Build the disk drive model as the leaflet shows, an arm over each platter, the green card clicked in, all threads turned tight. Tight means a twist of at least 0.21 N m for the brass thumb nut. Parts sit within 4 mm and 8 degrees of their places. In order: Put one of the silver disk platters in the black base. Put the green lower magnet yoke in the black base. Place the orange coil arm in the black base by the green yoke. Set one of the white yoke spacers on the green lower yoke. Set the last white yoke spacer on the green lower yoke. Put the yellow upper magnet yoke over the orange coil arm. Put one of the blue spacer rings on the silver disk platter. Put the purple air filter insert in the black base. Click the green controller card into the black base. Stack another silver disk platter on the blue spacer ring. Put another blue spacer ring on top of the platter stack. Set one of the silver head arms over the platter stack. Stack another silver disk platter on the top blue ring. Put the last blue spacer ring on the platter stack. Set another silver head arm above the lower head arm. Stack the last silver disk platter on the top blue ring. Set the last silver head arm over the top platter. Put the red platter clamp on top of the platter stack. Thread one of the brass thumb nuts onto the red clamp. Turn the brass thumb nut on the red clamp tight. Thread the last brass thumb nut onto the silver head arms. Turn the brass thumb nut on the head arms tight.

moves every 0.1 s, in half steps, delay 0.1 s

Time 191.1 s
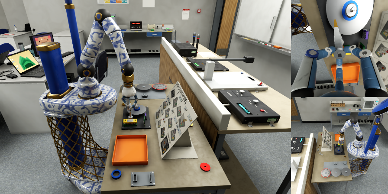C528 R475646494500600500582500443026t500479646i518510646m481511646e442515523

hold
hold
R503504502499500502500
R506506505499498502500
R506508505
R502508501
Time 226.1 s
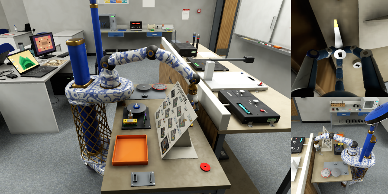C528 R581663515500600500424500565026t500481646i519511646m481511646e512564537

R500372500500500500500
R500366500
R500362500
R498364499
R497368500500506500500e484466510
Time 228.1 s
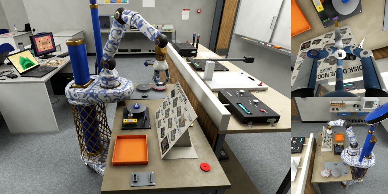C528 R519608498500600500583500556026t500481646i519511646m481511646e464513548

R404562479500578500500
R404564485500578503500
R408568488500580503500m513494494
R411572493500580500500
R413572497500578500500
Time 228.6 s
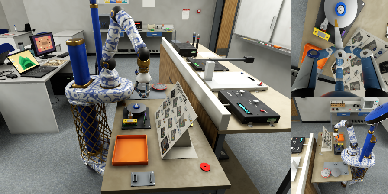C528 R493628494501600500598499481026t500481646i519511646m481511646e460511546

R415576501499576502500
R422574504499562502500
R435568507500546500500
R457550506500524500500e526514477
R479532504
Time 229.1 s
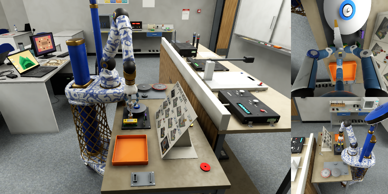C528 R476644494500600500581500442026t500481646i519511646m481511646e466514540

R493516502
hold
R500500500
hold
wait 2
R500504500
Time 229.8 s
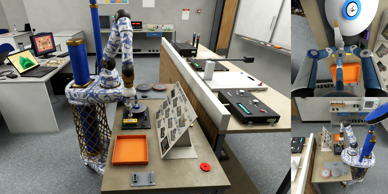C528 R476646495500600500582500442026t500481646i519511646m481511646e467515539

R503508500
R503508500500498500500
R500506500
R499508502
R500508500
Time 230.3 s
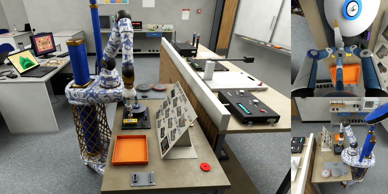C528 R476648495500600500582500443026t500481646i519511646m481511646e469516537

R500506500
hold
hold
hold
R500506500
R500514500
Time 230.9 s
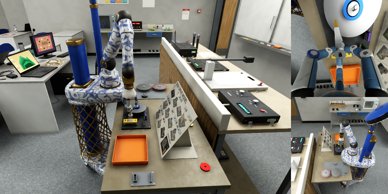C528 R476649495500600500582500443026t500481646i519511646m481511646e469517536

R500514500
R500512500
R500510500
R500508500
R500504500
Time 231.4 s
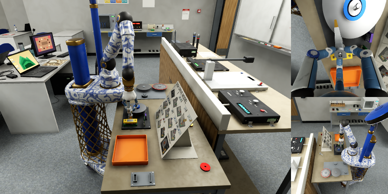C528 R476652495500600500582500443026t500481646i519511646m481511646e471518534

hold
hold
R500512500
R500524500
R500526500
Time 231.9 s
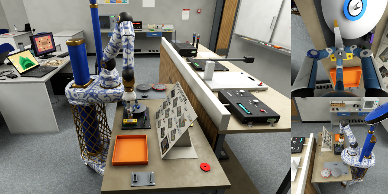C528 R476655495500600500582500443026t500481646i519511646m481511646e472520531

R500520500t500509496m513492493
R500512500
hold
hold
Rt500507497i490495496m510495495
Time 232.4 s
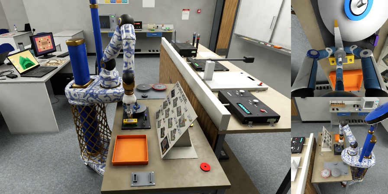C528 R476658495500600500582500443026t500481646i519511646m481511645e473521529

R500498500t500502499i497498499m503498499
Rt500499500i501500500m499500500
R500496500t500499500i501501500m499501500
R500492500t500498500i501501500m499501500
R500486500t500498500i502501500m499501500
R500476500t500497500i503502500m497502500
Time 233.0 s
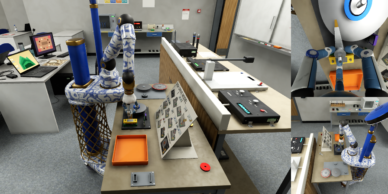C528 R476656494500600500582500443032t500478646i521513646m479512646e472520530

R500466500m498501500
R500452500t500496500i501501500
R500448500
R500458500t500497500i501500500m499501500
R500472500
